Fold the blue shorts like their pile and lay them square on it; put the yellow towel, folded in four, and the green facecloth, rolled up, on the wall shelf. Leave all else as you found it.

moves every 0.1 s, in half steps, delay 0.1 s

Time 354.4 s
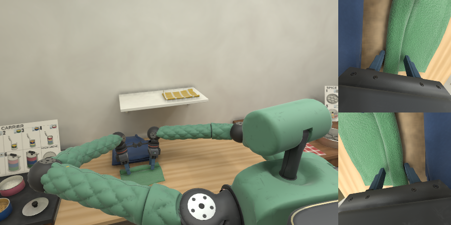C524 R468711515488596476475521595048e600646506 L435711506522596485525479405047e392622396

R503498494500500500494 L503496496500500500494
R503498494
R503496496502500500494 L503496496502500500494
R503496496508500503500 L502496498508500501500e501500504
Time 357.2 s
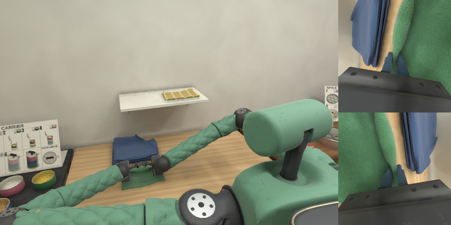C524 R469708513464563569484423562014e601626507 L436708504499564577516576437014e386634352

hold
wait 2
R503498496494500499503 L503498496494500499503
R503500492488500498506 L503498494488500498506
R504500490480500497500 L504500490480500497500
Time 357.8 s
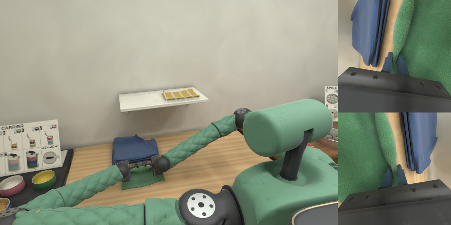C524 R469708512464564568483424563017e602626507 L435708504499565576517575436014e386634352

R506502487475500494505 L504502488475500494505
R506502487471500493500 L504502486471500493500
R506502485469500493504e502510500 L506502485469500493505e500492524
R504500485467500493500 L507500483467500493500e502484537
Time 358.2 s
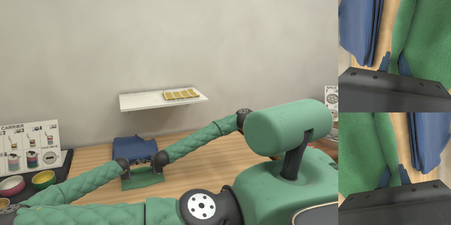C524 R470709510467576556481437575025e604627508 L436709502502576565519563425025e386633355

R505500483467500491505 L507500483467500493504
R504498485469500491500 L504500485467500493500
R505498483469500493505 L507500483467500491505
R507496483467500493500 L507496481467500491500
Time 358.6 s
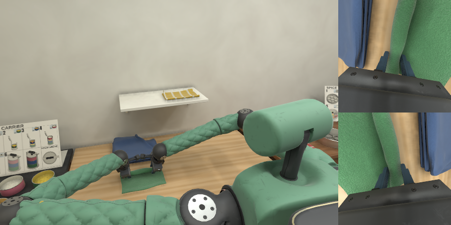C524 R470710507473589537477456587033e606628509 L437710499506589546522544413033e386630360

R507496481467500493506 L507496481469500493506
R508496477469500493500 L507494479469500493500
R508494475469500493505 L508492475469500493506
R508492473471500493500 L508492473471500493500
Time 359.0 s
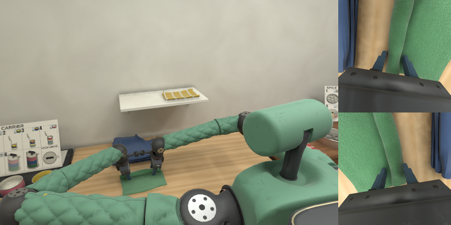C524 R472709503479597513475482595050e608634509 L438710494513597522525518405050e386627368

R508492473475500494500e490524496 L508492473475500494500e506486537
R508492477483500495500 L507492479481500495500
R504494485490500498500 L506492485488500498500
R503496492494500499500
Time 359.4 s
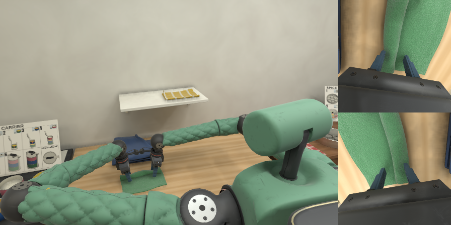C524 R473709499483598498475497597049e608636509 L439709490517598507525502403050e387625371

R503498496498500500503 L503496496498500500503
hold
hold
hold
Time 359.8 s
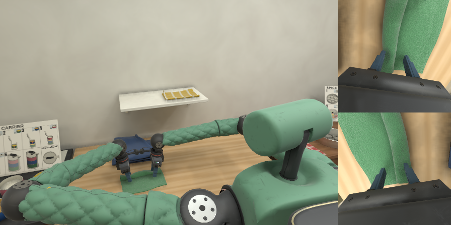C524 R473709498483598496475500597049e608637509 L439708489518598504525500403053e387625371

hold
hold
R502490500 L502492498
R502484500500500500505 L500488500500500500504
R506478501 L499482506
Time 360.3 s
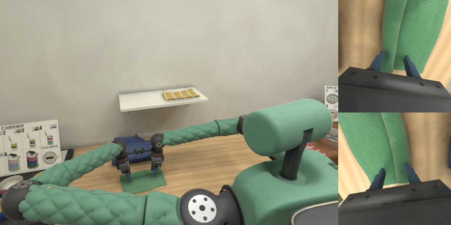C524 R473708498483598496475500597058e608637509 L439708489517598504525500403053e387625371

R507476505500500500505 L496480510500500500503
R508484515496500499500 L496486512496500499500
R506496523492500499504 L496496514490500498500
R509506522486500498500 L496506512484500497500
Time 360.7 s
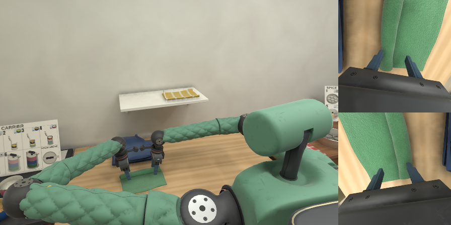C524 R474705500483598494475502597067e609636509 L438706492518598502525498403060e387624373

R507512517484500497500 L499512508480500497500
R507518507485500496500 L500516502483500495500
R506520501486500496500 L500518498488500496500
R505518497490500498500e481524495 L499514496494500499500
